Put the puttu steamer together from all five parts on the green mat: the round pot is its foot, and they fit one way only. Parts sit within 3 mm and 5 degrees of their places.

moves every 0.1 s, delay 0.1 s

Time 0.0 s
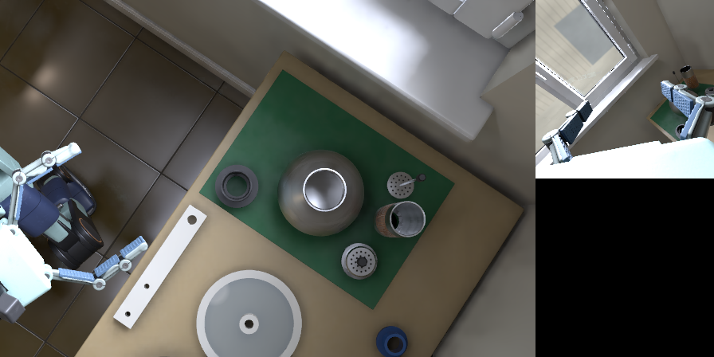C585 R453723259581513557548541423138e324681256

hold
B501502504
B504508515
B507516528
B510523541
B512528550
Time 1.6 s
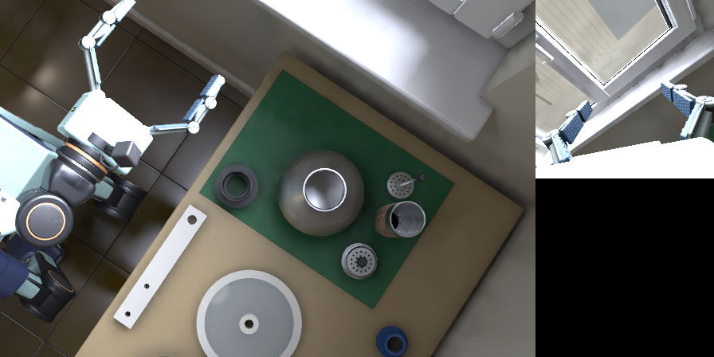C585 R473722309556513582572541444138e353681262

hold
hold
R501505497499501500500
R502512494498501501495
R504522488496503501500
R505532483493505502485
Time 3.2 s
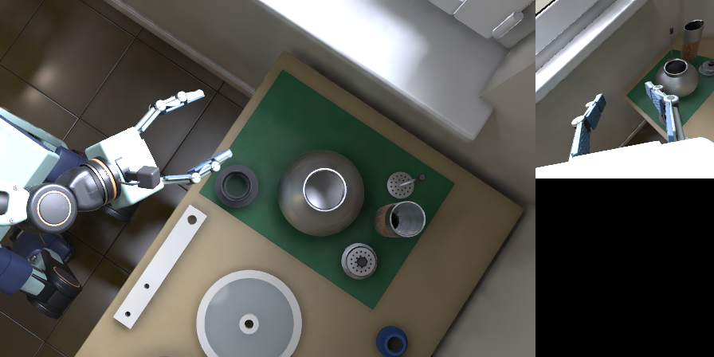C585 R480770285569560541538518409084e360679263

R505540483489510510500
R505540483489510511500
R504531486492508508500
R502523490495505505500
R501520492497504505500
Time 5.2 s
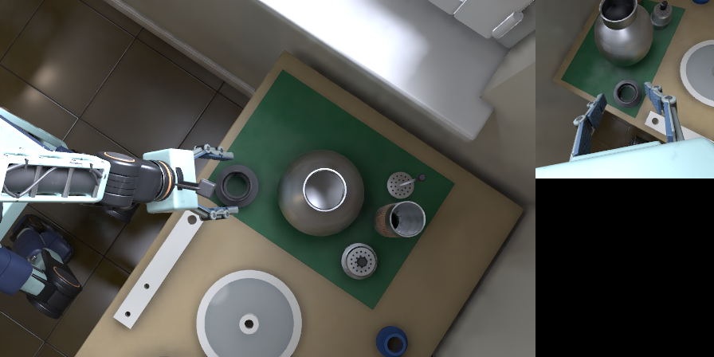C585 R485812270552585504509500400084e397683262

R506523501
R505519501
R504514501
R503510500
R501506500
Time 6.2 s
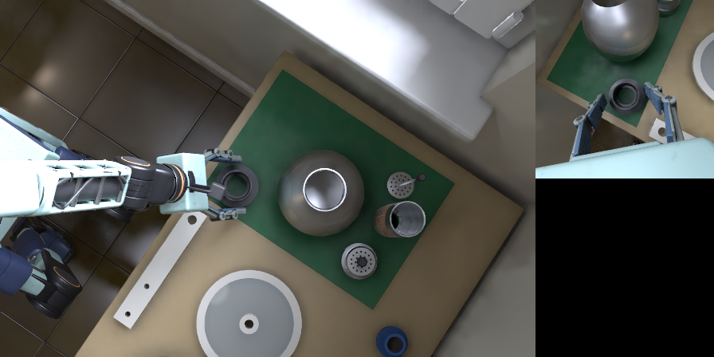C585 R488824270552585504508500400083e409687258

hold
hold
hold
hold
hold
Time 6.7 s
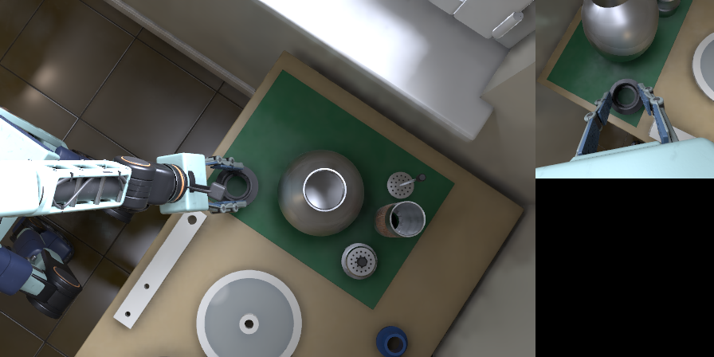C585 R488824270552585504508500400057e409687258

Re501501495
Re501501491
Re502501489
Re502502487
Re502502485
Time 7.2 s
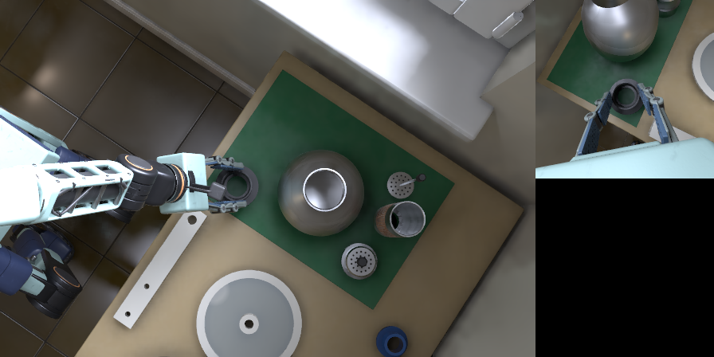C585 R488824270552585504508500400057e410688253

Re502503484
Re502503483
Re502504481
R500501499e503506478
R500501499499500500500e503507476
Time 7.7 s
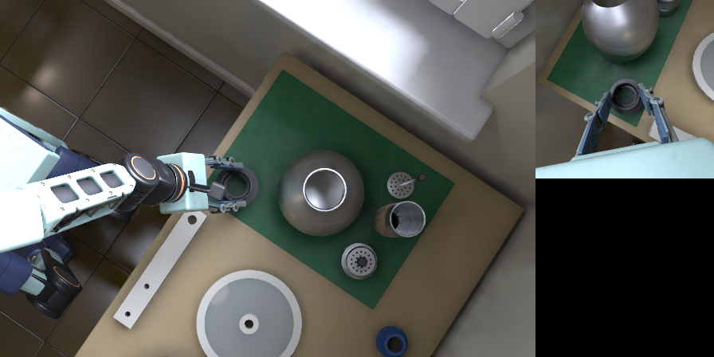C585 R488824270552585505508501400057e410690244

Re504508474
R500500499e504510472
R500497499e499504483
R500491500e491495501
R502480501
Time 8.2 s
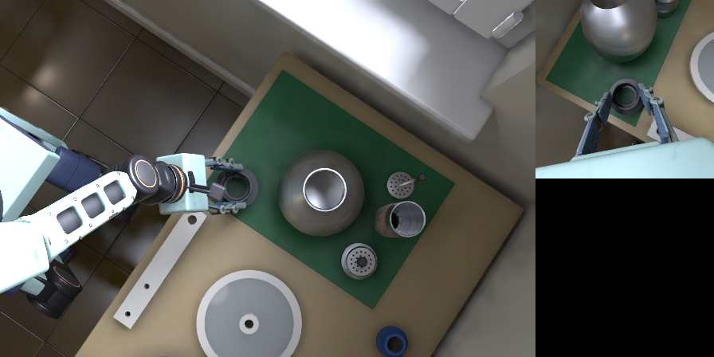C585 R488823269552585504508500400057e411693234

R504470499
R507465500e472484518
R511464500500501500500e477491500
R513464498e482496490
R517462499
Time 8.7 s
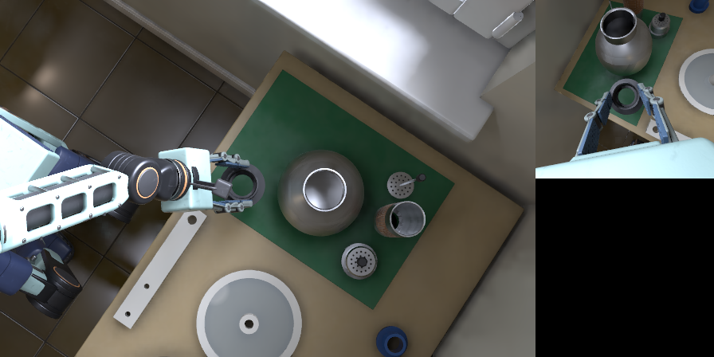C585 R492806269552585503507500400057e398685241

R523458499500501500500
R529462498
R536468497500501500500
R543478497501501500500
R546488496
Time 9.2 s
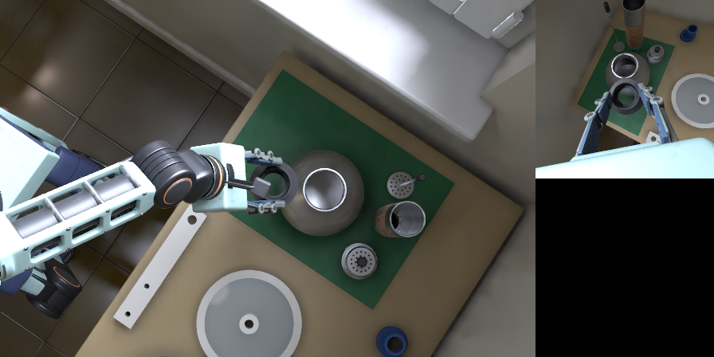C585 R507785268552586502505500400057e398688232

R543500496500501499500
R534507497
R523508498
R513506498
R505503499
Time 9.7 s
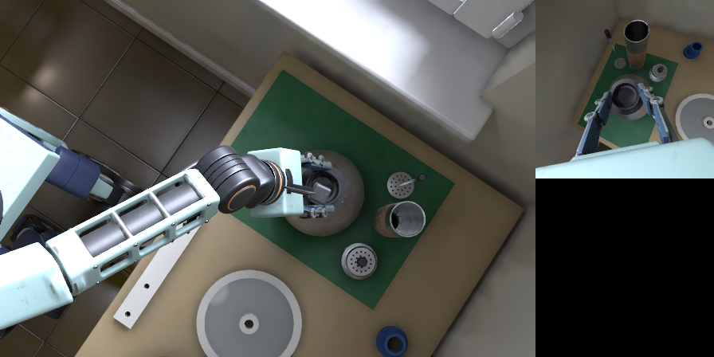C585 R526787266551586502504500400057e416698227

hold
R500499500
hold
R500500500
R500502501
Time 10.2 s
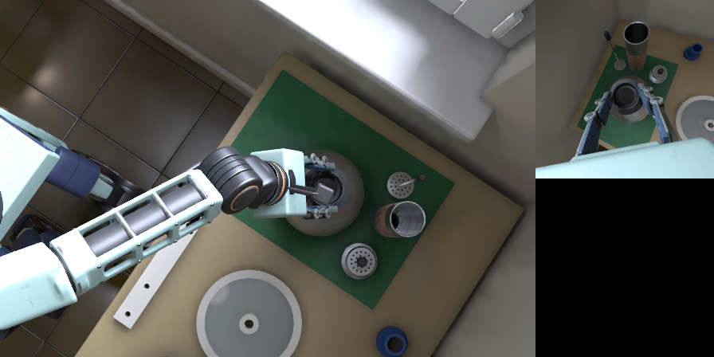C585 R527787266552585502504500400057e416698227

R501504501
R501505501
R501505501
R500505500
R500505500
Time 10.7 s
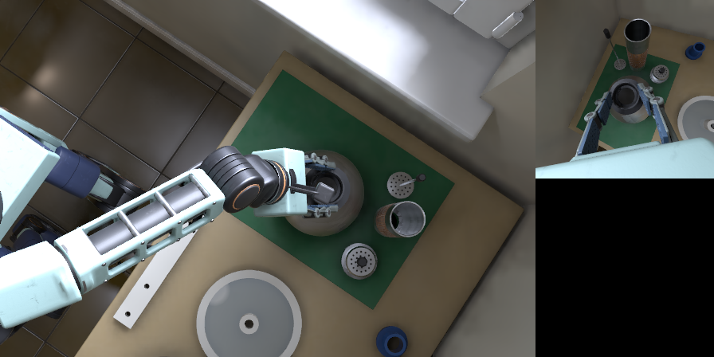C585 R527790266552585502504500400057e417699227

R500505500
R500505500
R500506500
R500505500
R500505500
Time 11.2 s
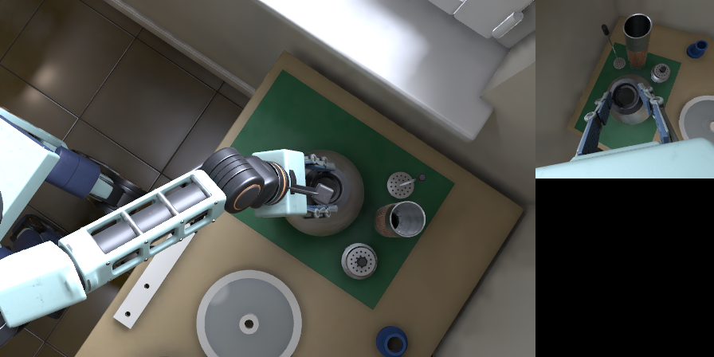C585 R527793266552585502504500400057e419700227

R499504500
hold
R500501500
hold
hold
R500501500499500500521
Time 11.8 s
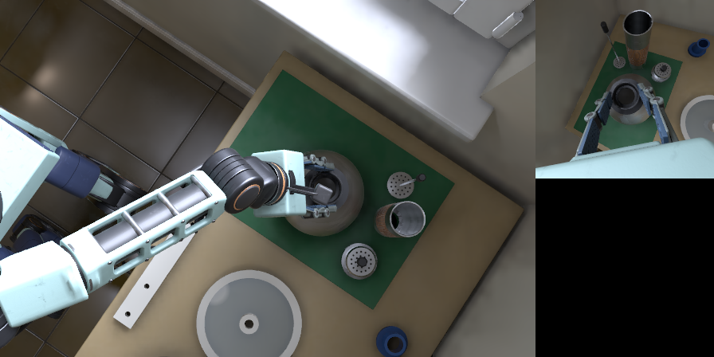C585 R527794266552585502504500400057e419700227

hold
hold
hold
R500498500
R499494500
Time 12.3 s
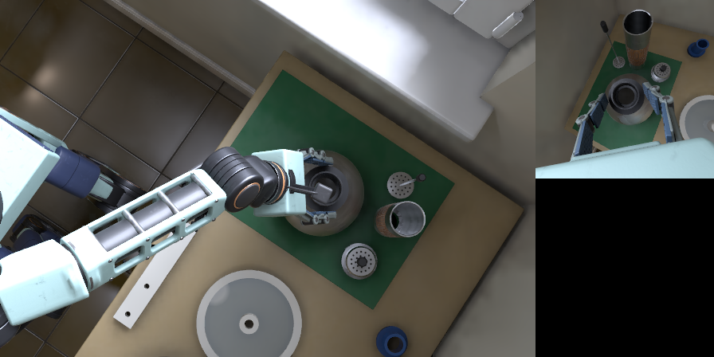C585 R527794266552585502504499400078e419700228

R497488499
R498481498
R503476495501499499503
R517478490501498498500
R531484485500498498509
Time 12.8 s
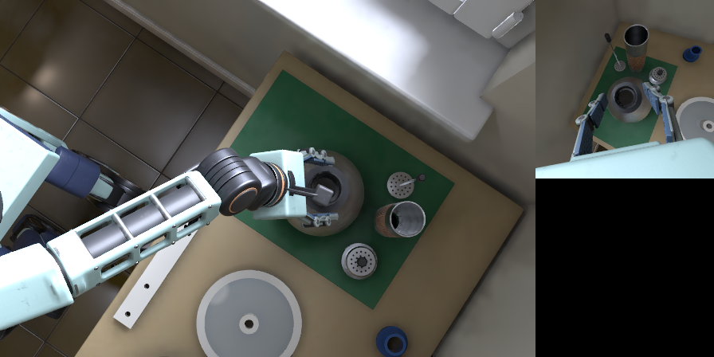C585 R528784265553585503505500400081e415698227

R542489482500496496500
R544491481501495494500
R540492482501496494500
R535492484500496495500
R525494490500497496500
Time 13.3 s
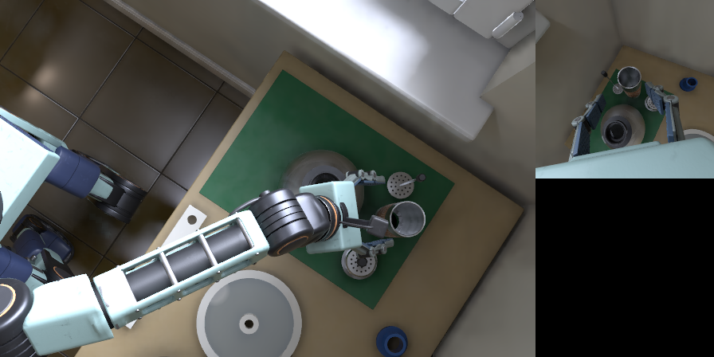C585 R549779255559581507513500401088e425709220

R514497494
R506498498
hold
R500500500
hold
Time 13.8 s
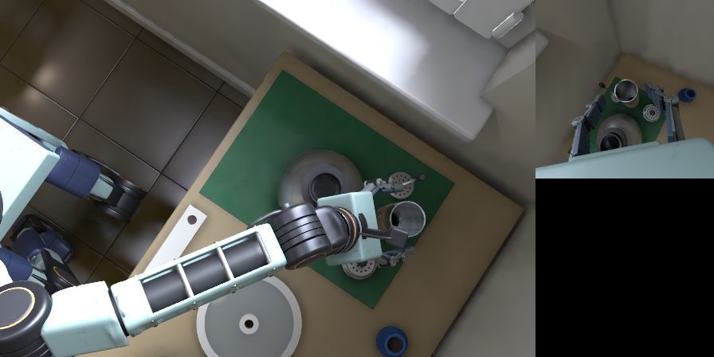C585 R555778252560579509514500401088e429714219

R501501500
R502505500
R504512500
R506522501
R508529501
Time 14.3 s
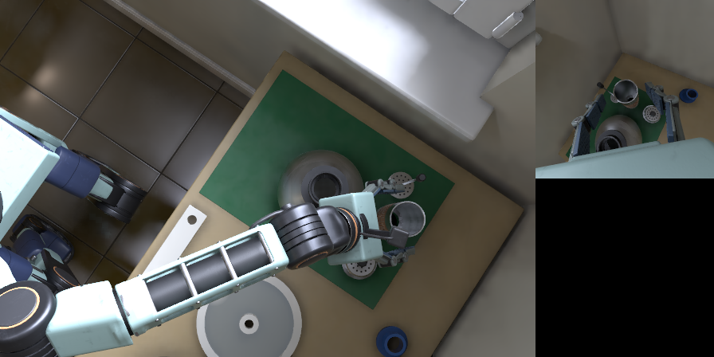C585 R556781252561579508514500401088e430715219

R508528502
R507524501
R505517501
R504512500
hold
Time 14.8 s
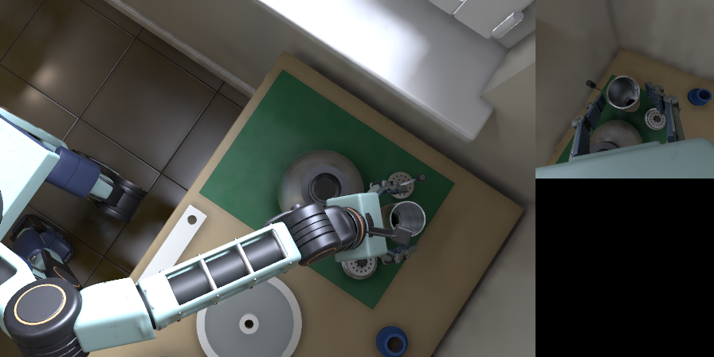C585 R560794253560579509514500401088e435721219

hold
R499499500500500500460
hold
R500500500
hold
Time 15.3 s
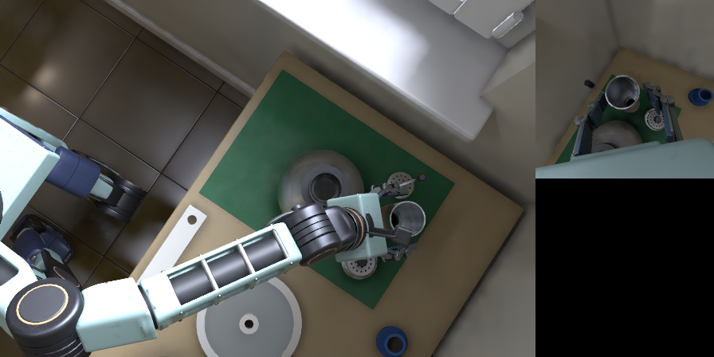C585 R560795253561579509514500401068e436722219

hold
hold
hold
hold
R500495500
R499488500
